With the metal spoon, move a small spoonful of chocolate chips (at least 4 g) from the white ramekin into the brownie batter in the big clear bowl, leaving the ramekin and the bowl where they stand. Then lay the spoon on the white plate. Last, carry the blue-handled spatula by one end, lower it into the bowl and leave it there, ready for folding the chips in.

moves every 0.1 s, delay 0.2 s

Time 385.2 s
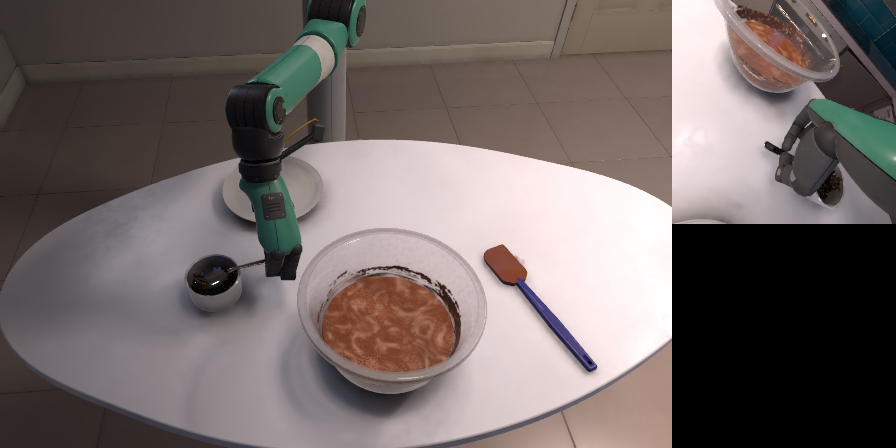C546 R476683406483597517527521406000t524544634i528567635m509554584

R498498511498490508500
R498493509497490506500
R498492507497492504500
R499494505499495503500
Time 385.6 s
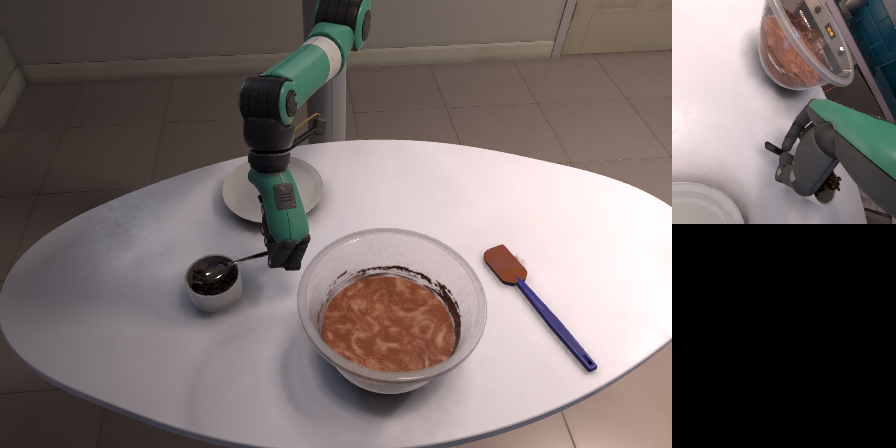C546 R474682410468594509539522411000t524544634i528568635m509554584

hold
hold
R500500500500500500500
hold
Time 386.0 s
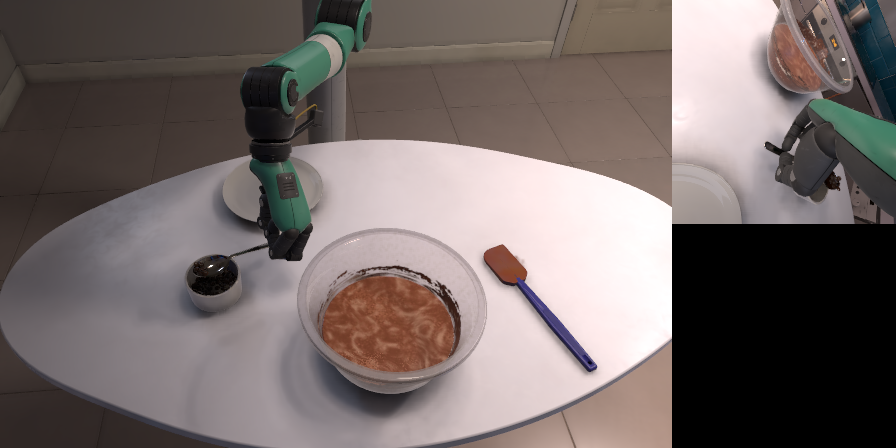C546 R474680412464593505544521413000t524544634i528568635m509554584

hold
hold
hold
R500498501497500502500
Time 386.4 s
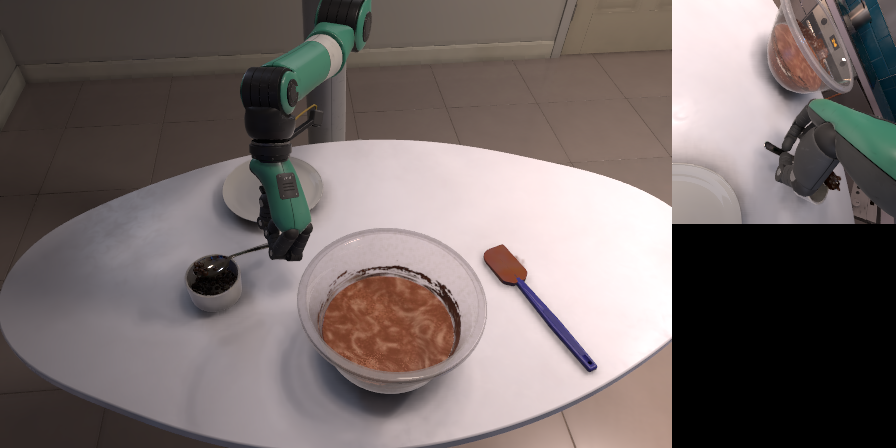C546 R474681412464593505545521413000t524544634i528568635m509554584

R499497501494500503500
R500496502492499504500
R499494502491499505500
R499493502491499506500
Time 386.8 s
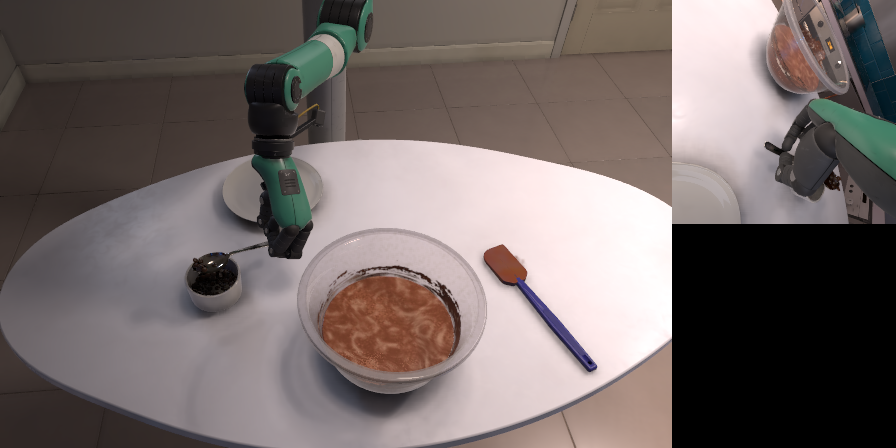C546 R473679412461592498544516412000t524544634i528568635m509554584

R500489501492499505500
R501479500494500503500
R502468499
R504463498
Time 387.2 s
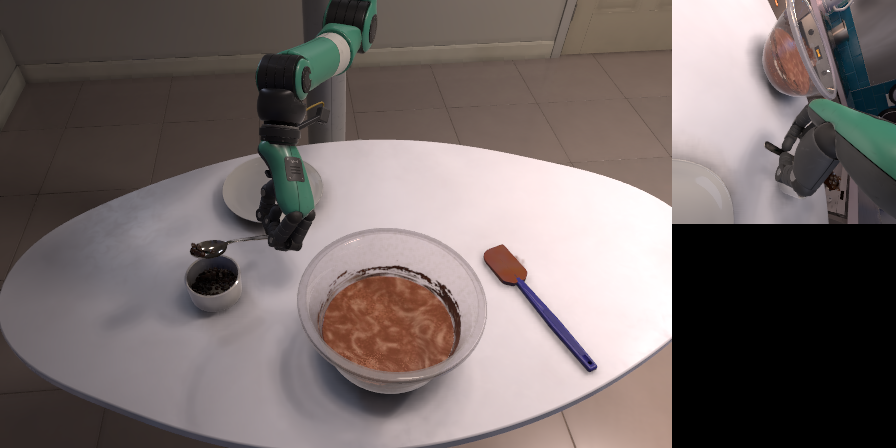C546 R473675412455589487544510411000t524544634i528568635m509554584

R505462497500501500500
R510463494501502500500
R518467491501504499500
R527476486501505499500
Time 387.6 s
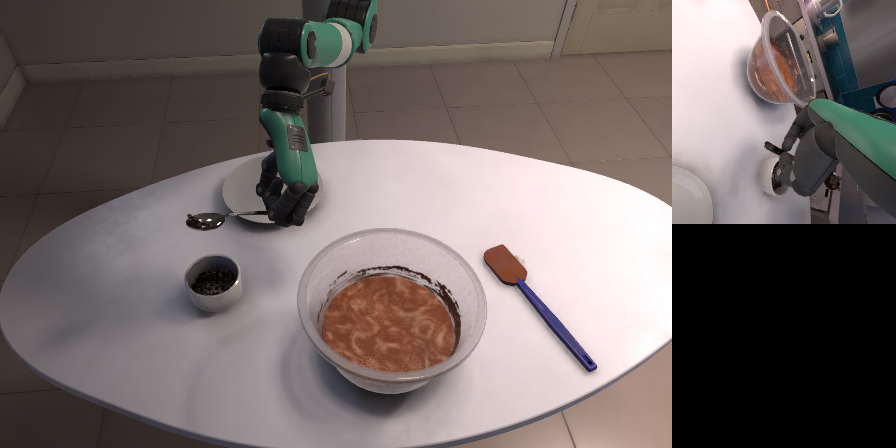C546 R475659411455588486543508410000t524544634i528567635m509554584

R534486483502506499500
R538494480502508499500
R540499479501508499500
R540501479501508499500
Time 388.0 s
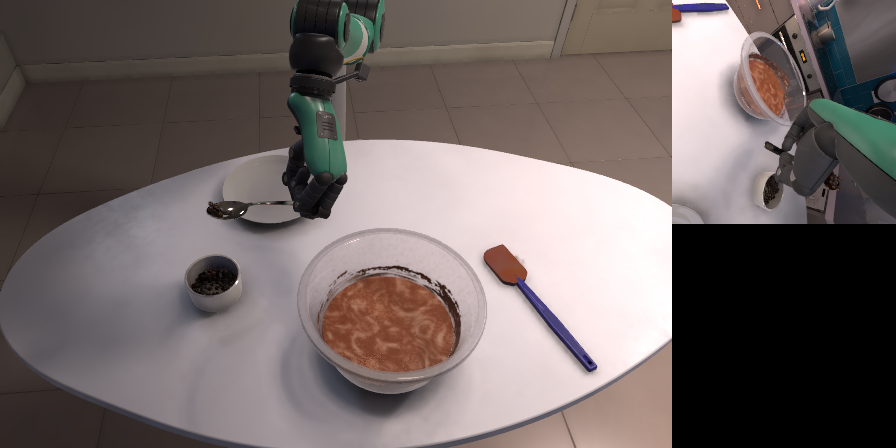C546 R488650405455589492536510407000t524544634i528568635m509554584

R540501478501508499500
R540501478501507499500
R540501479501507499500
R539501478500508498500
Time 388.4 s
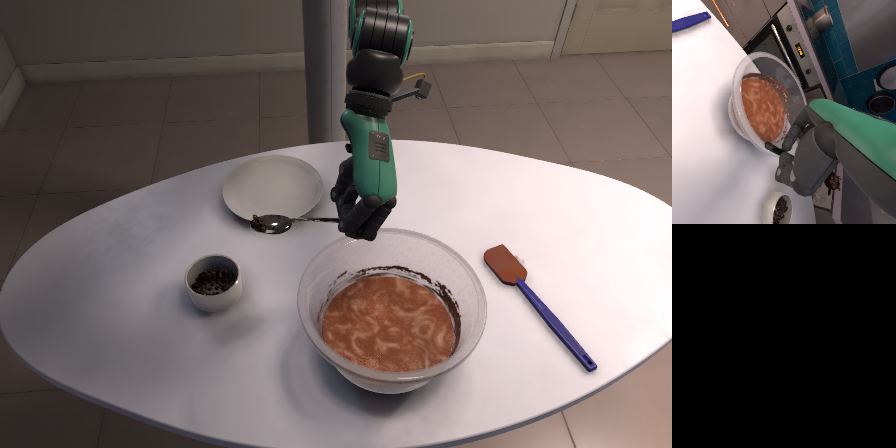C546 R505651396456590500523512404000t524544634i528568635m509554584

R539501478500508498500
R538501478501507498500
R538501478501507498500
R537501478501507496500
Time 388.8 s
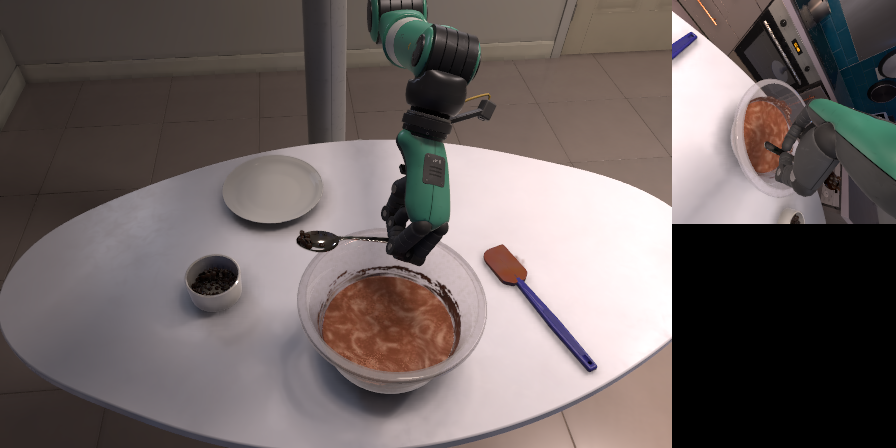C546 R525651385459591508510514401000t524544634i528568635m509554584

R537500479501507495500
R534500480500507494500
R532500481500506493500
R524500485500504494500
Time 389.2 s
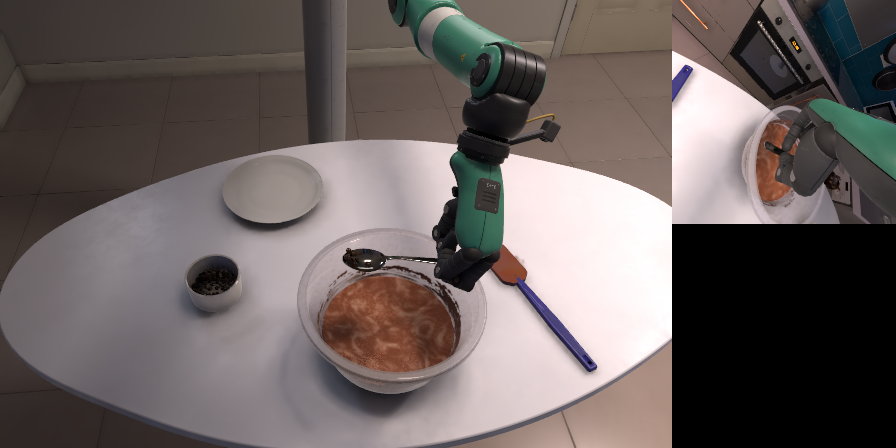C546 R540652377465593514501516401000t524544634i528568635m509554584

R516499490500503496500
hold
R501499498
hold
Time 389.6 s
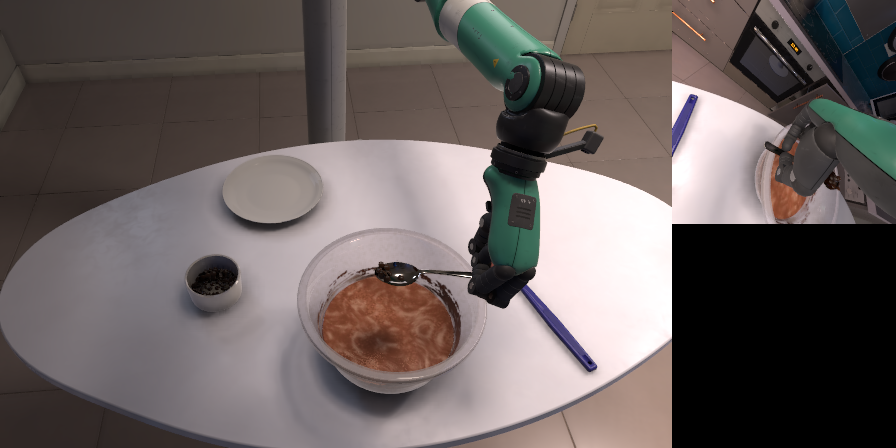C546 R549652371473595518495517402000t524544634i528568635m509554584

hold
R499501500500500496500
R499501500500500493500
R499501500500500489500
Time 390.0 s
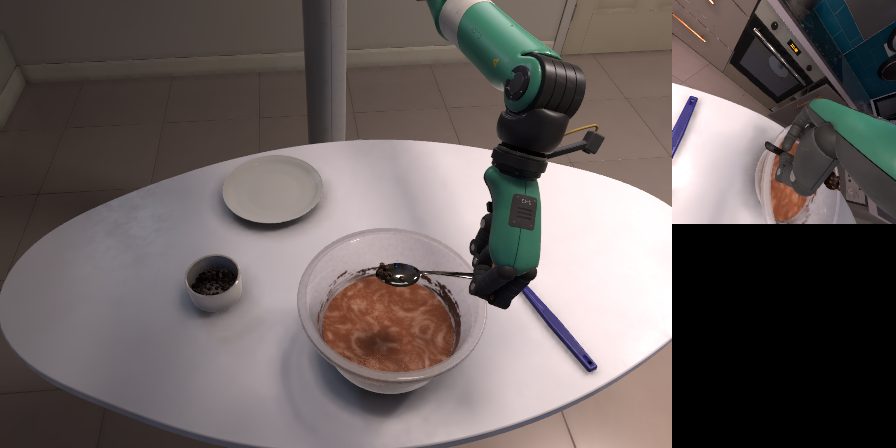C546 R550652371474595517496517401000t524544634i528567635m509554584

R499502500501500485500
R496503500501500484500
R496503500501500484500
R495503500500500484500
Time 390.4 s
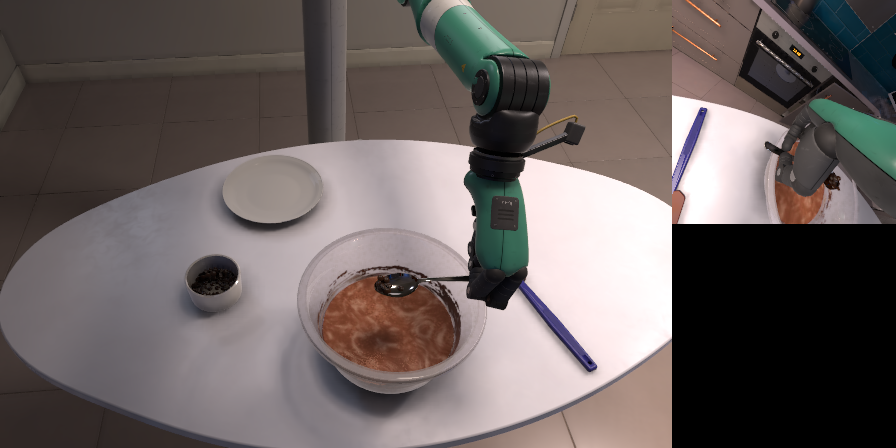C546 R550653371492598518499518402000t524544634i528568635m509554584

R494503499500500483500
R494503500501501483500
R494503500501501484500
R493503500500501484500
